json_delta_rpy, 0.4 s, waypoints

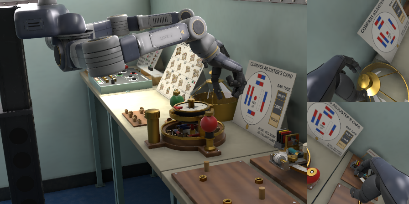R 514 -373 236, 1 0 -100, 100 0 1, 34, tips 14 22 124, 24 71 125, 6 71 125, -10 40 66, -22 39 60. L 700 154 218, 0 -1 -100, -87 49 0, 54, tips 15 -12 124, 24 -81 126, 6 -81 125, -10 -40 66, -21 -39 59. Base. Camera -53 -1599 588, 25 93 -26, 96 -28 -6

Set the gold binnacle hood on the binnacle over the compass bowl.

{"right": {"position": {"x": -0.3, "y": 0.1, "z": 0.1}, "thumb": {"thumb_x": 0.1, "thumb_y": -0.6, "thumb_z": 0.0}, "index": {"index_x": 0.0, "index_y": -0.1, "index_z": 0.0}, "middle": {"middle_x": 0.0, "middle_y": -0.1, "middle_z": 0.0}, "ring": {"ring_x": 0.0, "ring_y": 0.0, "ring_z": 0.1}, "little": {"little_x": 0.2, "little_y": 0.0, "little_z": 0.1}}, "left": {"position": {"x": -1.7, "y": -0.7, "z": -42.3}, "rotation": {"roll": 0.1, "pitch": -0.1, "yaw": -0.2}, "thumb": {"thumb_x": 0.1, "thumb_y": 0.0, "thumb_z": 0.0}, "index": {"index_x": 0.0, "index_y": -0.2, "index_z": 0.0}, "middle": {"middle_x": 0.0, "middle_y": -0.1, "middle_z": 0.0}, "ring": {"ring_x": -0.1, "ring_y": 0.1, "ring_z": -0.1}, "little": {"little_x": 0.4, "little_y": 0.0, "little_z": 0.0}}, "base": {"forward": 0.1, "left": 0.0, "turn_left": 0.0}}
